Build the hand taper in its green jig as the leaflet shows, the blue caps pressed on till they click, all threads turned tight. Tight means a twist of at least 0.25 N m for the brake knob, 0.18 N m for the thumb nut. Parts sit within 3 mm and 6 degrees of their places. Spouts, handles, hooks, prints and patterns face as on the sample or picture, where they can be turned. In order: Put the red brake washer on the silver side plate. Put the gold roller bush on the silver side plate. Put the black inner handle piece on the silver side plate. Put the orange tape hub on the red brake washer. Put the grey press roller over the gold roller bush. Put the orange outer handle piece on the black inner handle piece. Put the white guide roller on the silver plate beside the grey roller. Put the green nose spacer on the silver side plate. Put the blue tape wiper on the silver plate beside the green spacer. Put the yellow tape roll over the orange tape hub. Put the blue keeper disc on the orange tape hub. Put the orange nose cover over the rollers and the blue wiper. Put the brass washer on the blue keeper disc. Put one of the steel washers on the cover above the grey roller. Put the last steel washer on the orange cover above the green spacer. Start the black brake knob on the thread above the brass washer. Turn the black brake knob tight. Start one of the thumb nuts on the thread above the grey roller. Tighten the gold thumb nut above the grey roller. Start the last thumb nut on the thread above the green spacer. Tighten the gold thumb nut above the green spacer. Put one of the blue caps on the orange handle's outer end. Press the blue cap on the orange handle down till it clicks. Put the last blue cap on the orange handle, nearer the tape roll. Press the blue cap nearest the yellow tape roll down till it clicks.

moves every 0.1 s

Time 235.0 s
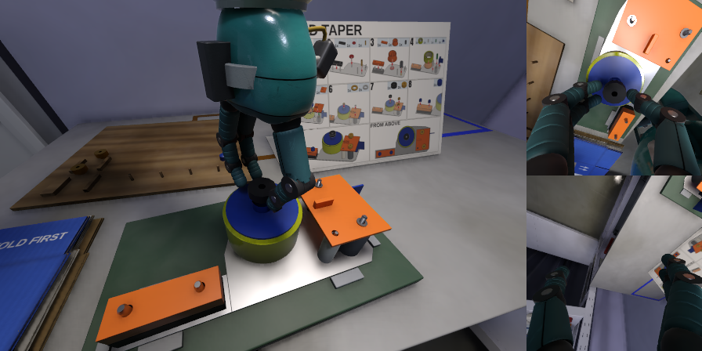C540 R581496251525594523433500574126t500425646i512574647m488574647e619441185 L499536288499600502569502427034t500526646i512475646m488474647e432472318 E528540

L500500500500444499500
L500500501499443500500
L500500501499443500500
L500500500500444500500
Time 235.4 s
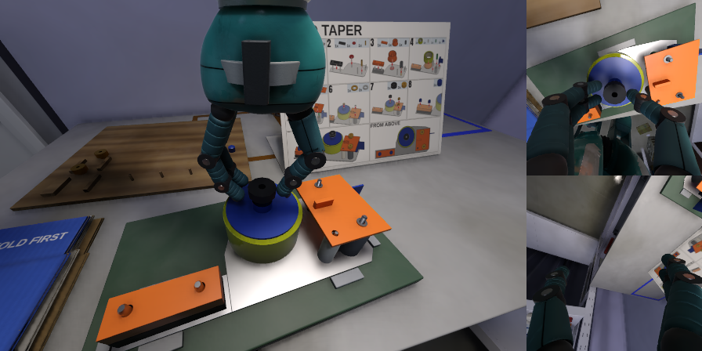C540 R581496251525594523433500574126t500425646i512574647m488574647e619441185 L499536288499600500600501503035t500526646i512475646m488474647e431475318 E528540

L500500500500444500500e498503499
L500500501500444500500
L499500501500443500500
L499500500499443500500
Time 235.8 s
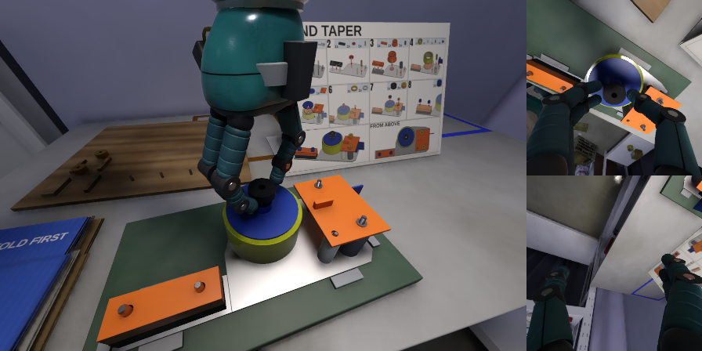C540 R581495251525594523433500574126t500425646i512574647m488574647e619441184 L499536288500600499564501576035t500526646i512475646m488474647e430477317 E528540

L500500500500444500500
L500500500500444500500
L499500500500444500500
L499500500500444500500e497504500
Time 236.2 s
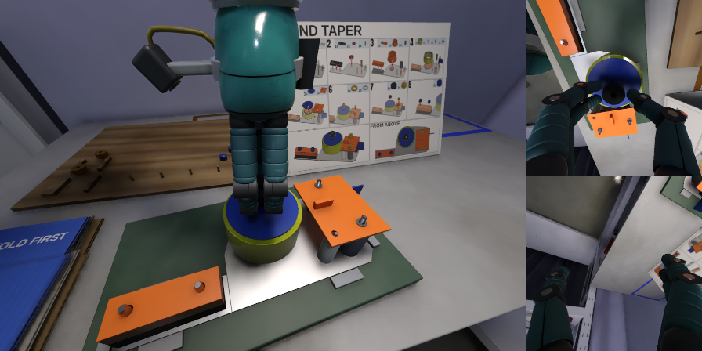C540 R581496251525594523433500574126t500425646i512574647m488574647e619441185 L498536288501600499486501599035t500526646i512475646m488474647e428481317 E528540

L499500500499446500500
L500500500500456499500
L500500500500467500500
L500500500500482500500
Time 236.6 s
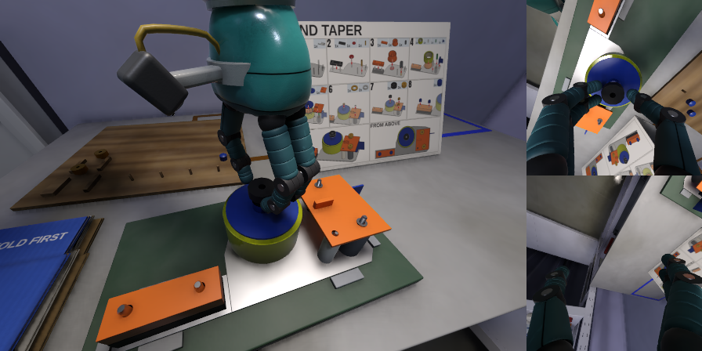C540 R581496251525594523433500574126t500425646i512574647m488574647e619441185 L498536288502600500428502570035t500526646i512475646m488474647e428482317 E528540

hold
hold
Lt500495500i500503501m500505500
Li500504501m500506500
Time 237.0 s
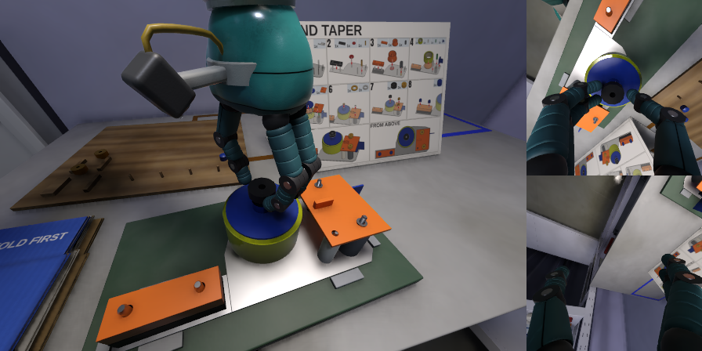C540 R581496251525594523433500574126t500425646i512574647m488574647e619441185 L498536288502600500425502566033t500525646i512475646m488475647e428483317 E528540

Lt500494500i500505500m500506500
Lt500494500i500506500m500502500
Lt500496499i500504499m500504499
Lt500489496i500509497m500509497
Lt500483492i500514494m500515494
Lt500486494i500512496m500512496
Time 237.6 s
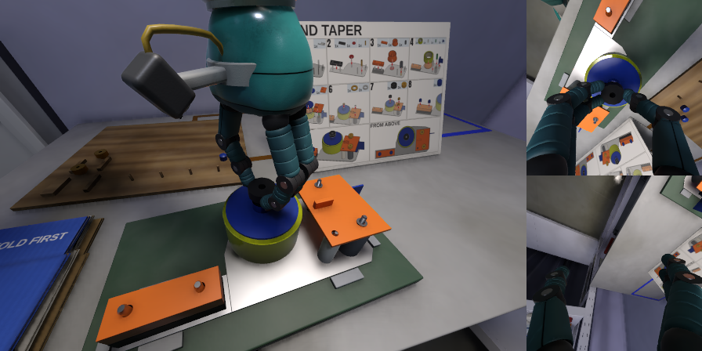C540 R581496251525594523433500574126t500425646i512574647m488574647e619441185 L498536288502600500425502566024t500520645i512479647m488479647e428483317 E528540

L500500500500502500500t500487495
L500499500500511500500i500511497
L500499500500522500500
L500500500500536500500
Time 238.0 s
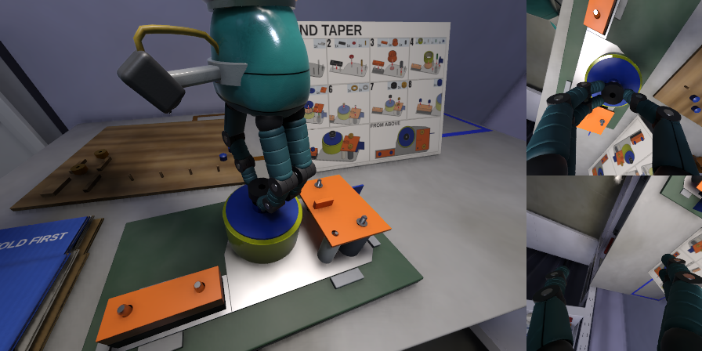C540 R581496251525594523433500574126t500425646i512574647m488574647e619441185 L498536288502600500442502582023t500520645i512479647m488479646e428482317 E528540

L500500500500547500500
L500499499500553500500e502491502
L500499499501556500500t500485494i500512496m500512496
L500500499501557501500t500483493i500513496m500513496
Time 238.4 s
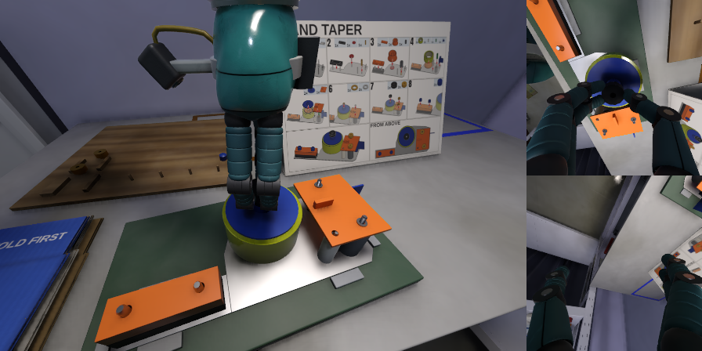C540 R581496251525594523433500574126t500425646i512574647m488574647e619441185 L499536289502600499507501600023t500520645i512480647m488480646e428479317 E528540

L499500499500557501500t500481492i500514495m500514495
L499500499500557500500
L499500498500557500500e502491501
L499500498501557500500
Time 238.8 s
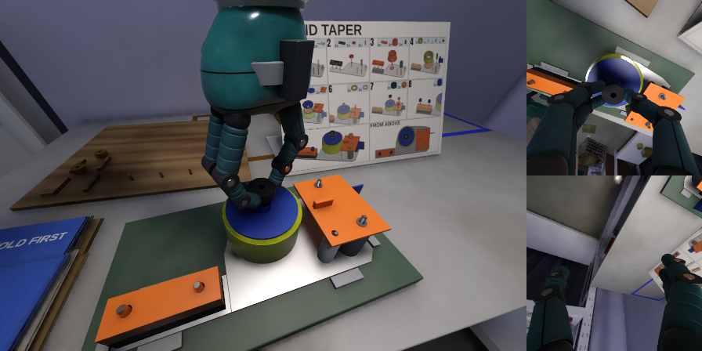C540 R581496251525594523433500574126t500425646i512574647m488574647e619441185 L499536288500600499585500552023t500521645i512480646m488481646e430476318 E528540

L498500498501557501500
L498500498500557501500
L498500499500557501500
L497500499500557500500
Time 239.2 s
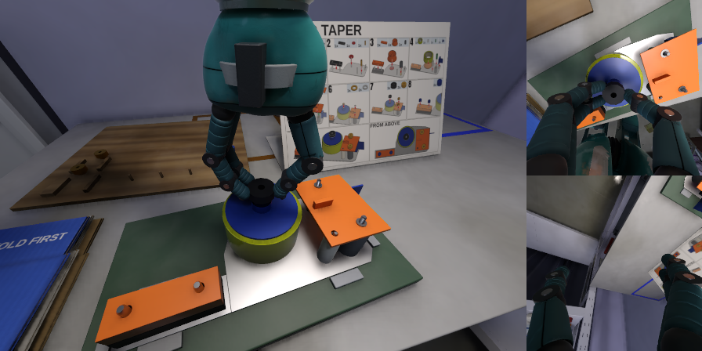C540 R581496251525594523433500574126t500425646i512574647m488574647e618441185 L499536288499600501596501471023t500521645i512480646m488481646e431474318 E528540

L497500499500557500500
L497500499500557501500e501491501
L497500499501557501500
L497500499501557500500
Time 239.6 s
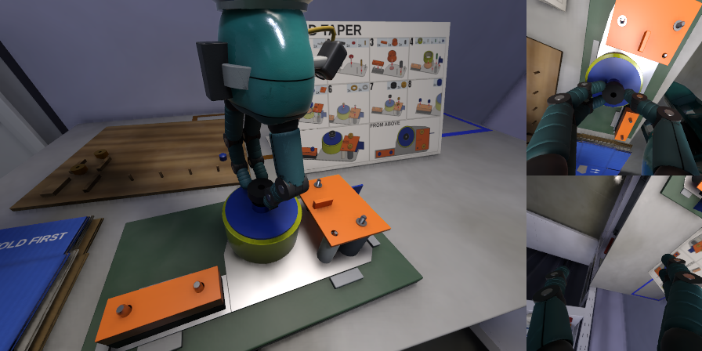C540 R581496251525594523433500574126t500425646i512574647m488574647e618441185 L499536288500600502541502409023t500521645i512480646m488481646e431471318 E528540

L497500500500557500500
L497500500500557501500
L497500500501556501500
L497500500501556500500e498492500
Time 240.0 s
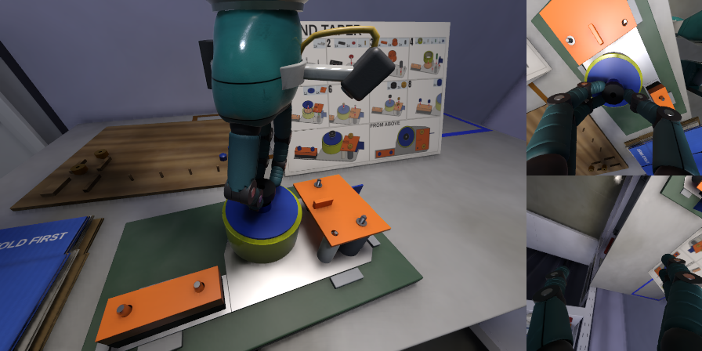C540 R581496251525594523433500574126t500425646i512574647m488574647e618441185 L499536288501600503460503409023t500520645i512480646m488481646e431470319 E528540

L497500501500557500500
L497500501500557501500
L498500501501556501500
L498500501501556500500
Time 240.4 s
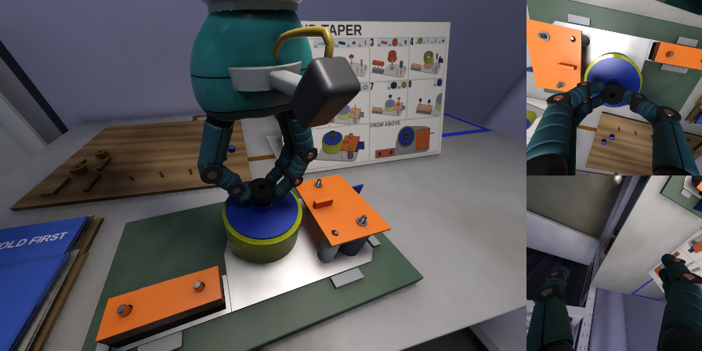C540 R581496251525594523433500574126t500425646i512574647m488574647e619441185 L498536288502600502409502459023t500520645i512479646m488480646e430467319 E528540

L499500501500554500500
L499500501500544500500e499493500
L499499501500532500500
L499499500500518500500
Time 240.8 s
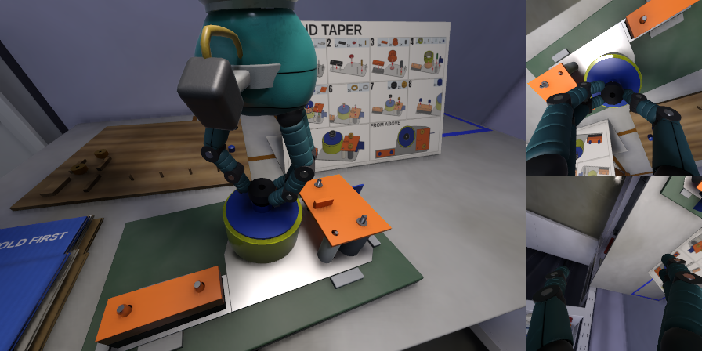C540 R581496251525594523433500574126t500425646i512574647m488574647e619441185 L498536288503600501404502527023t500520645i512479646m488480646e430465319 E528540

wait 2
Lt500486495i500511497m500511497
Lt500495498i500504499m500504499
L500500500500499500500t500501500i500499500m500499500
L500500500500497500500t500502500i500498500m500498500
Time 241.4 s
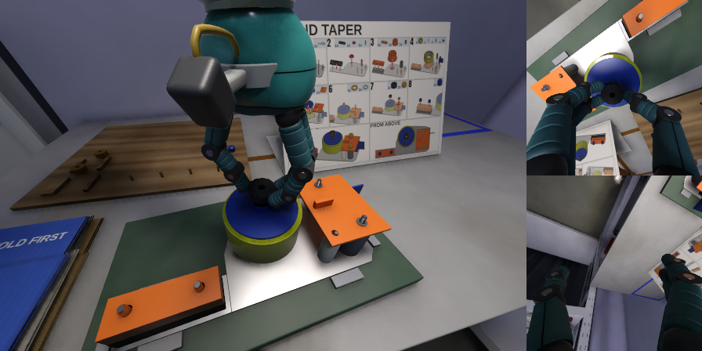C540 R581496251525594523433500574126t500425646i512574647m488574647e619441185 L498536288503600501404503529025t500521645i512478647m488478647e429465319 E528540

L500500500500489500500t500503500i500497500m500497500
L500500500500478500500t500503500m500497500
L500500500500465500500i500498500
L500500499500453500500t500502500
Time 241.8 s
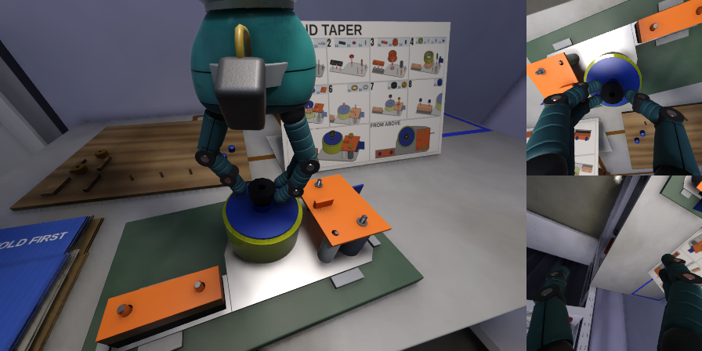C540 R581496251525594523433500574126t500425646i512574647m488574647e619441185 L498536288503600501400503505031t500524645i512475647m488475647e430466319 E528540

L500500499500447500500t500502500
L500500499500445500500t500502500
L501500500500444500500
L501500500500443500500e503503500
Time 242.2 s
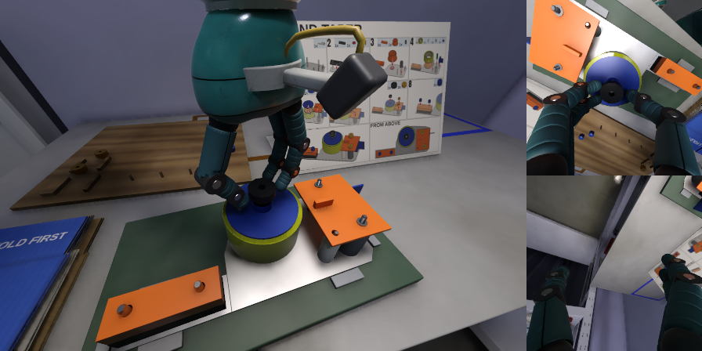C540 R581496251525594523433500574126t500425646i512574647m488574647e619441185 L498536288501600503433503426034t500526645i512474647m488475647e431469319 E528540

L501500500499443500500
L500500500499443500500
L500501500500444500500
L501500500500444500500
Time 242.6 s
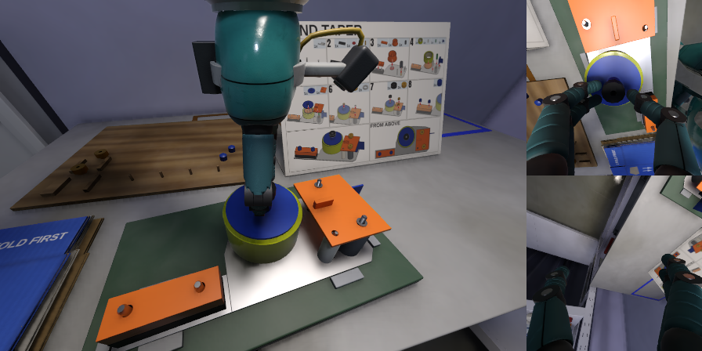C540 R581496251525594523433500574126t500425646i512574647m488574647e619441185 L498537288500600502511502401034t500526645i512474647m488475647e431471318 E528540

L501500500500444500500
L501500500500444500500
L501500501500443500500e500503500
L500500501500443500500
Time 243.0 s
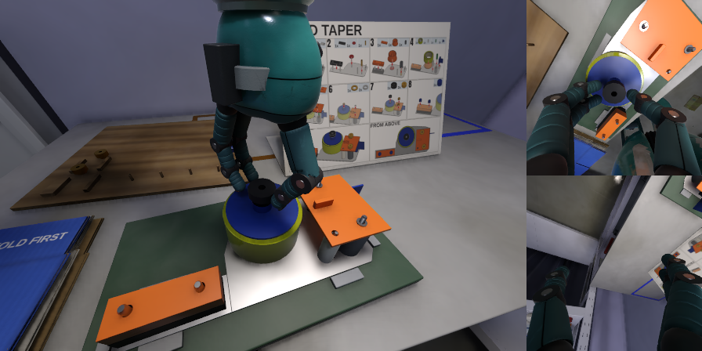C540 R581496251525594523433500574126t500425646i512574647m488574647e619441185 L499537288499600501582501442034t500526645i512474647m488475647e432473318 E528540

L500500501500444500500
L500500500500444500500
L500500500500443500500
L500500501500443500500
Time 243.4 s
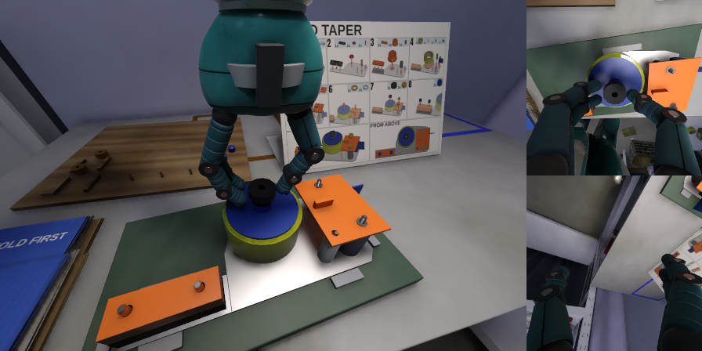C540 R581496251525594523433500574126t500425646i512574647m488574647e619441185 L499537288499600500597501523035t500526645i512474647m488475647e431476318 E528540

L500500501500444500500
L500500500500444500500
L499500500500443500500
L499500500500443499500e496503499
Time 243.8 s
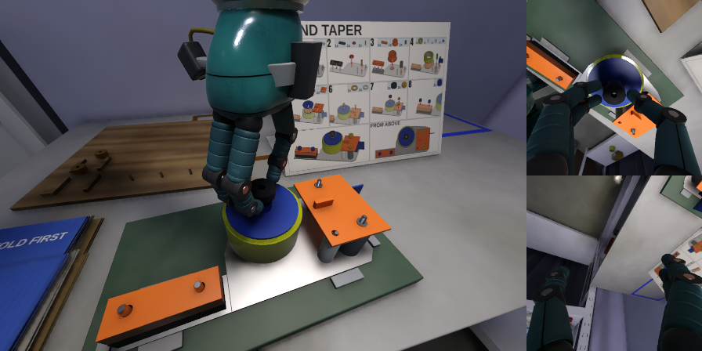C540 R581496251525594523433500574126t500425646i512574647m488574647e619441185 L499536288500600499557501582035t500526645i512474647m488475647e429479317 E528540

L499501501500444500500
L500500500499444500500
L500500500499444500500
L499500500500446500500
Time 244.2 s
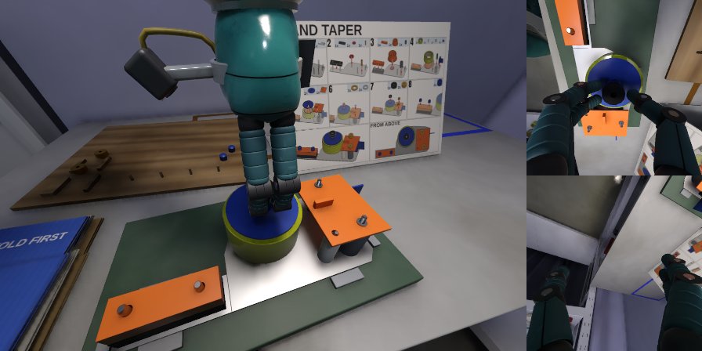C540 R581496251525594523433500574126t500425646i512574647m488574647e619441185 L498537288502600499466502594035t500526645i512474647m488475647e428481317 E528540

L499500500500456500500
L500500500500468500500
L500501500500482500500
hold
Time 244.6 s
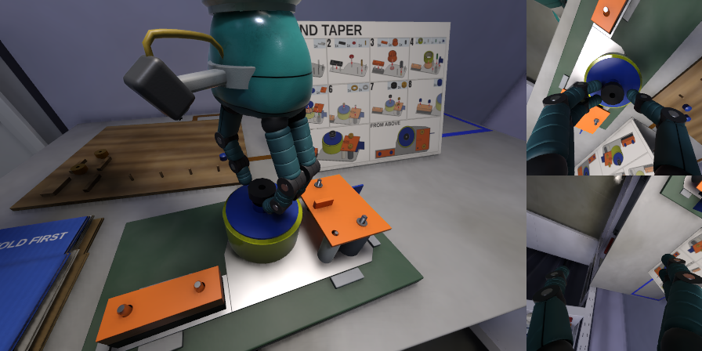C540 R581496251525594523433500574126t500425646i512574647m488574647e619441185 L498537288502600500426502567035t500526645i512474647m488475647e428483317 E528540

hold
hold
Lt500496500i500506500m500505500
hold
Lt500496500i500506500m500505500
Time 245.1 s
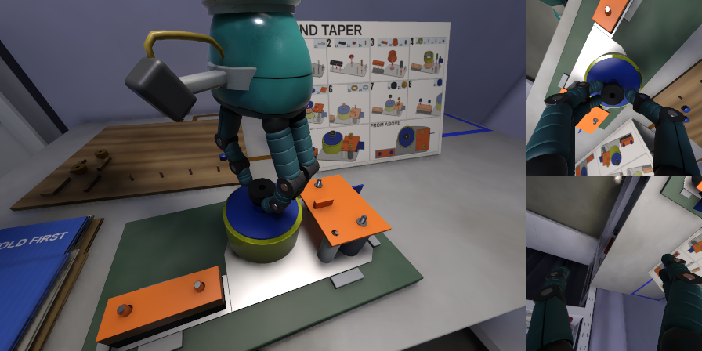C540 R581496251525594523433500574126t500425646i512574647m488574647e619441185 L498537288502600500425502566029t500524645i512478647m488477647e428483317 E528540

Lt500496501i500506500m500501500
Lt500498500i500501499
Lt500494498i500506498m500507498
L500500500t500487495i500512496m500512496
Lm500512496
L500500500500506500500t500487495i500513496m500513496
L500499500500516500500i500512496
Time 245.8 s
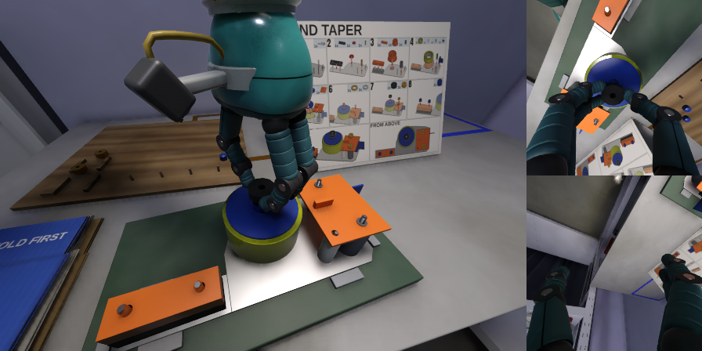C540 R581496251525594523433500574126t500425646i512574647m488574647e619441185 L498537288502600500426502567024t500521645i512481647m488479647e428483317 E528540

L500499500500529500500
L500500500500543500500
L500500500500551500500e502490502
L501499500501555500500
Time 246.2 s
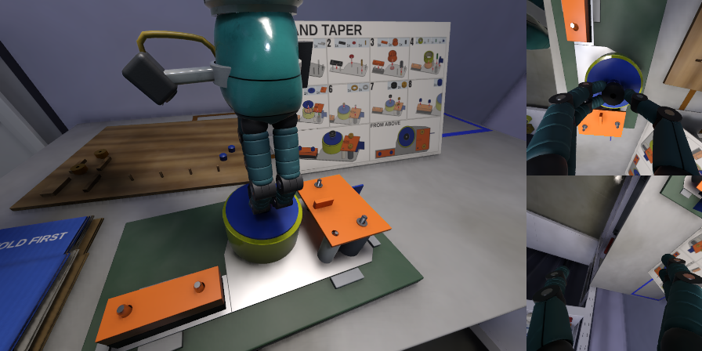C540 R581496251525594523433500574126t500425646i512574647m488574647e619441185 L498537288502600499468501595023t500521645i512481647m488480646e428481317 E528540

L501499499501556500500t500485494i500512496
L500500499500557500500t500484494i500513496m500513496
L500500499500557500500
L500499499500556500500t500483493i500513495m500513496
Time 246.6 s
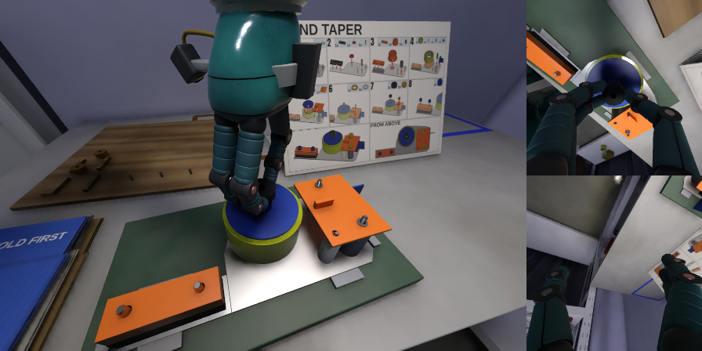C540 R581496251525594523433500574126t500425646i512574647m488574647e619441185 L499537288501600499557500582023t500521645i512482647m488480646e429478318 E528540

L500500498500556501500t500481492i500514495m500514495e504491501
L500500498501557500500t500480492m500515495
L499499498501557500500
L498500498500557500500
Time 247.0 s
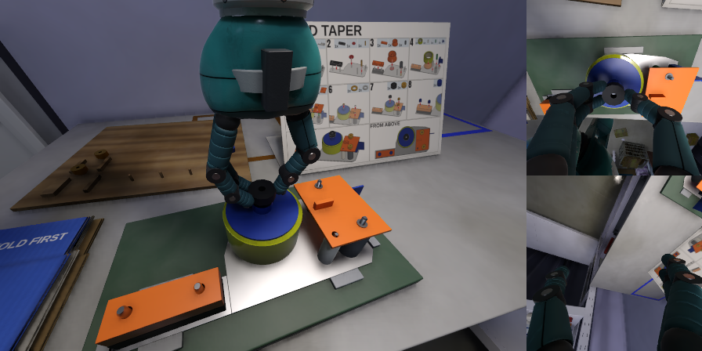C540 R581496251525594523433500574126t500425646i512574647m488574647e618441184 L499537288499600500599501512023t500521645i512482647m488481646e431475318 E528540

L498500498500557501500
L498500498500557501500
L497500498500557500500
L497500498500557500500e499491501
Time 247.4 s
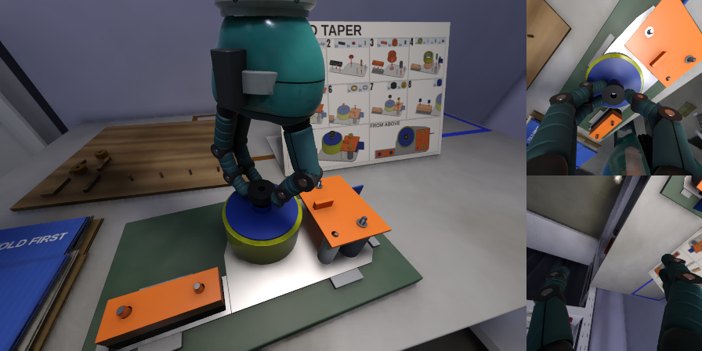C540 R581496251525594523433500574126t500425646i512574647m488574647e618441185 L499537288499600501581502442023t500521645i512482647m488481646e431474318 E528540

L496500498500556501500
L496500499500556501500
L496500499500557500500
L496500499501557500500
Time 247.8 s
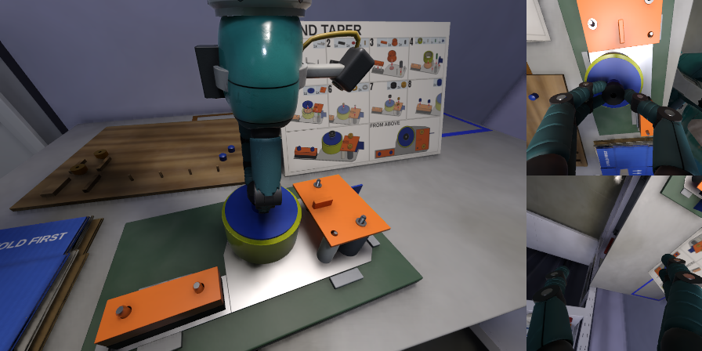C540 R581496251525594523433500574126t500425646i512574647m488574647e618441185 L499537288500600502500502400023t500521645i512482647m488480647e431471318 E528540

L496500500501556500500
L496500500500556501500e497491500
L497500501500557501500
L497500501500557501500
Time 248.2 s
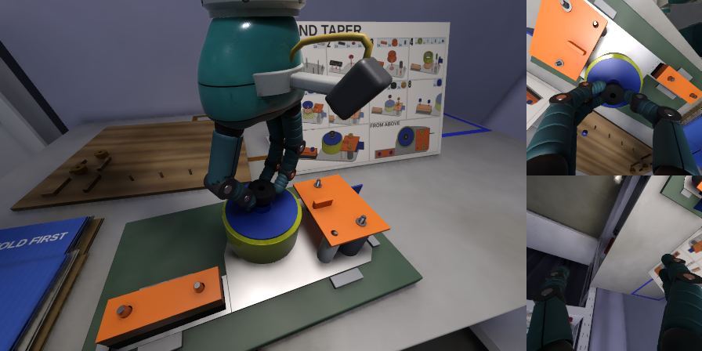C540 R581496251525594523433500574126t500425646i512574647m488574647e618441185 L499537288502600502426503433023t500521645i512481647m488480647e430468318 E528540

L497500501501556500500
L498500502501555500500
L498500502500550501500
L499500501500539501500e500494500
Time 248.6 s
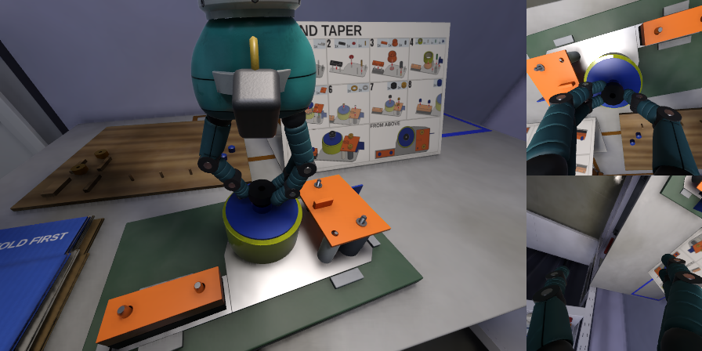C540 R581496251525594523433500574126t500425646i512574647m488574647e619441185 L498537288503600501400503499023t500520645i512481647m488479647e430467318 E528540

L499500501500525500500
L499500501500511500500
hold
hold
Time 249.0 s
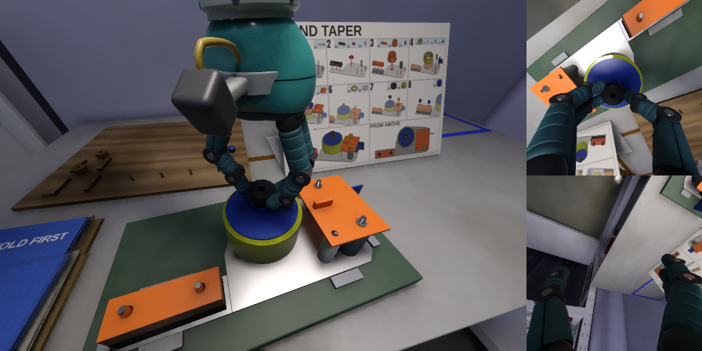C540 R581495251525594523433500574126t500425646i512574647m488574647e619441184 L499537288503600500404502529023t500520645i512481647m488479647e430465318 E528540

Lt500486495i500512496m500512496
Lt500495499i500504499m500504499
L499500501500498500500t500501500i500499500m500499500
L499500500500496500500t500502500i500498500m500498500
L499500500500489500500t500503500i500497500m500497500
L500500500500479500500t500504500i500497500m500497500
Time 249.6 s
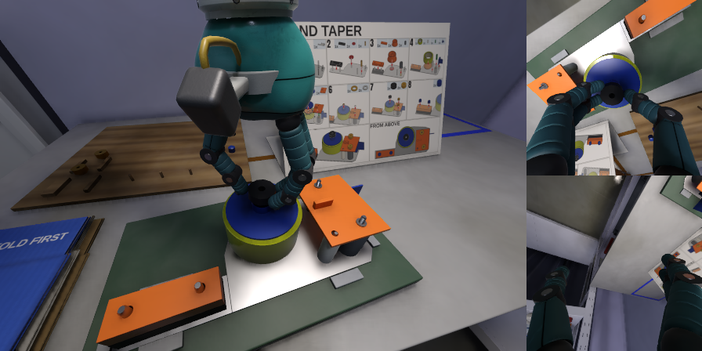C540 R581495251525594523433500574126t500425646i512574647m488574647e619441184 L498537288503600501402502522028t500523645i512478647m488476647e430465318 E528540

L501500500500464500500i500495499
L501500500500453500500i500495499m500499499
L500500500500447500500t500501500i500497499m500500499
L500500500500445500500t500501500i500499500
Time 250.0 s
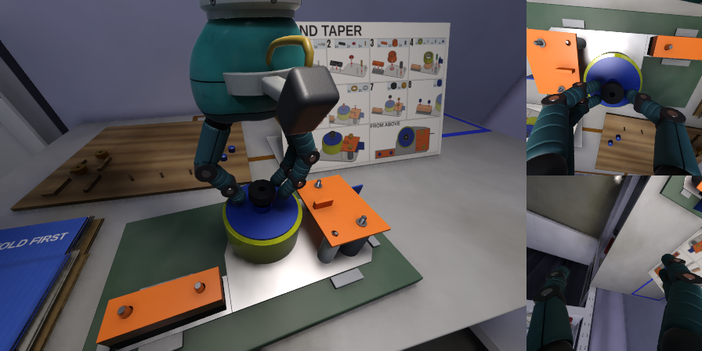C540 R581495251525594523433500574126t500425646i512574647m488574647e619441184 L498536288502600502409503459035t500526645i512473646m488474647e430467318 E528540

L501500500500444500500i500501500e503503501
L501500500500443500500
L501500499500443500500
L501500500500443500500
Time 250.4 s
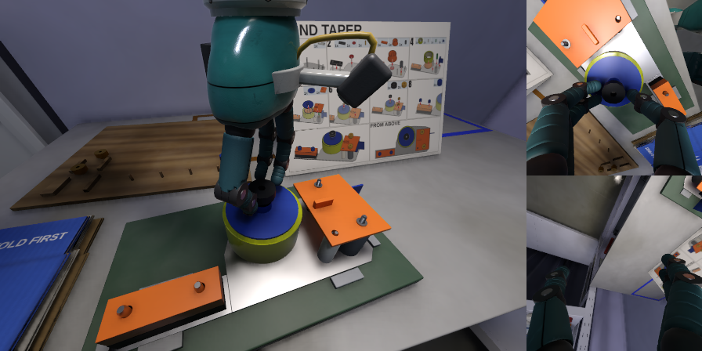C540 R581496251525594523433500574126t500425646i512574647m488574647e619441185 L499537288500600503470503405035t500526645i512474646m488474646e431469319 E528540

L500500500499443500500
L500500500499444499500
L500500500500444500500
L501500500500443500500e501502500
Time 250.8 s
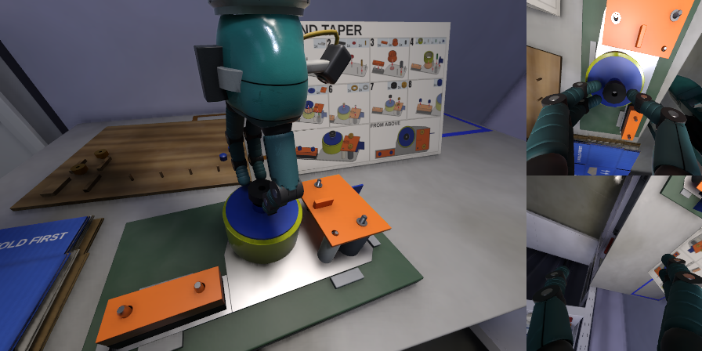C540 R581496251525594523433500574126t500425646i512574647m488574647e619441185 L499537288500600502542502409035t500527645i512474646m488474646e431473318 E528540

L501500500500443500500
L500499501500444500500
L500500500500444500500
L500500501500443500500
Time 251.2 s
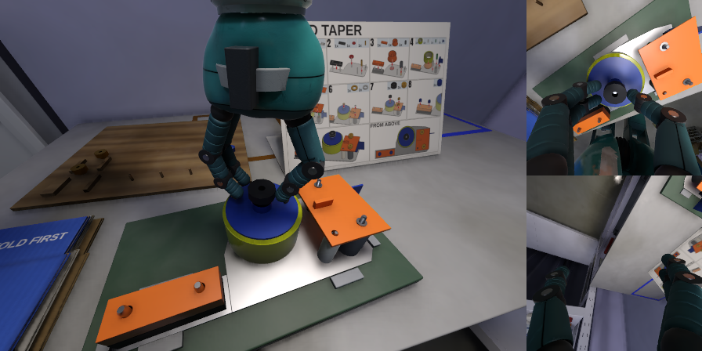C540 R581496251525594523433500574126t500425646i512574647m488574647e619441185 L499537288499600501596501471035t500527645i512474646m488474646e431474318 E528540

L500500501500443500500
L500500500500443500500
L500500500500444500500
L500500500500444500500
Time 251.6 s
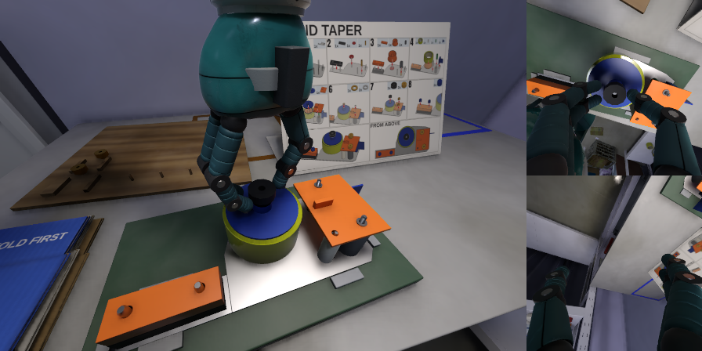C540 R581496251525594523433500574126t500425646i512574647m488574647e619441185 L499537288499600499579501561035t500527645i512474646m488474646e430477318 E528540

L500500500500444499500
L500500500500443499500e496503499
L499500500499443500500
L500500500499444500500
